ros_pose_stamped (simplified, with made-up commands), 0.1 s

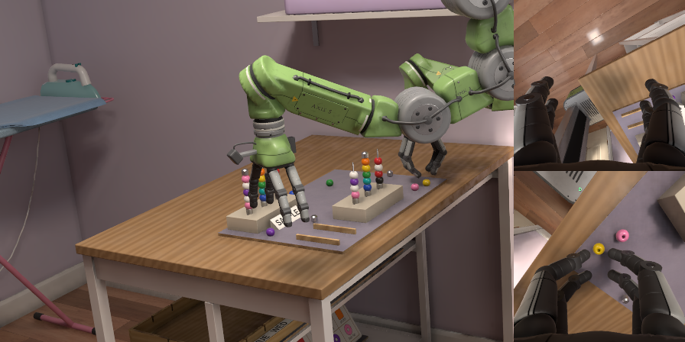R 368 -215 47, 0 0 -100, 76 65 0, 24, tips 18 -20 146, 18 20 147, -18 20 147, -18 -20 146. L 408 435 157, 0 0 -100, 84 -54 0, 126, tips 18 74 147, 18 -74 147, -18 -74 147, -18 74 147. Base. Camera -432 1773 676, 53 -80 -27, -85 -52 -11
right_pose: {position: {x: 0.3683, y: -0.2150, z: 0.0473}, orientation: {x: 0.416, y: 0.909, z: -0.002, w: 0.000}}
right_gripper: {position: 0.0242}
right_thumb: {thumb_x: 0.0179, thumb_y: -0.0202, thumb_z: 0.1462}
right_index: {index_x: 0.0184, index_y: 0.0201, index_z: 0.1469}
right_middle: {middle_x: -0.0184, middle_y: 0.0203, middle_z: 0.1465}
right_ring: {ring_x: -0.0184, ring_y: -0.0200, ring_z: 0.1460}
left_pose: {position: {x: 0.4084, y: 0.4349, z: 0.1572}, orientation: {x: 0.878, y: 0.480, z: -0.003, w: 0.001}}
left_gripper: {position: 0.1261}
left_thumb: {thumb_x: 0.0184, thumb_y: 0.0740, thumb_z: 0.1466}
left_index: {index_x: 0.0184, index_y: -0.0741, index_z: 0.1465}
left_middle: {middle_x: -0.0184, middle_y: -0.0741, middle_z: 0.1465}
left_ring: {ring_x: -0.0184, ring_y: 0.0741, ring_z: 0.1465}
base: {forward: 0.0000, left: 0.0000, turn_left: 0.000}

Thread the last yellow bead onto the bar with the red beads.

right_pose: {position: {x: 0.3690, y: -0.2160, z: 0.0380}, orientation: {x: 0.417, y: 0.909, z: 0.000, w: -0.001}}
right_thumb: {thumb_x: 0.0179, thumb_y: -0.0200, thumb_z: 0.1459}
right_index: {index_x: 0.0184, index_y: 0.0187, index_z: 0.1469}
right_middle: {middle_x: -0.0184, middle_y: 0.0190, middle_z: 0.1466}
right_ring: {ring_x: -0.0184, ring_y: -0.0203, ring_z: 0.1461}
left_pose: {position: {x: 0.4084, y: 0.4349, z: 0.1572}, orientation: {x: 0.878, y: 0.480, z: -0.002, w: 0.002}}
